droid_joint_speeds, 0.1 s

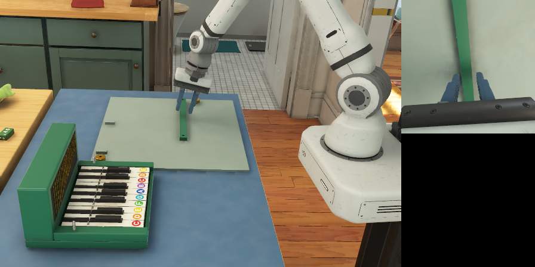R joints 41 33 114 20 24 -143, 474 -324 928, 23 -2 -97, 97 -10 23, 31. Torso joints 551. Camera 647 1046 1571, -15 -87 -47, -99 14 5

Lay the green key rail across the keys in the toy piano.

[-0.01, 0.11, 0.02, 0.11, -0.12, -0.11, 0.72, 0.000]
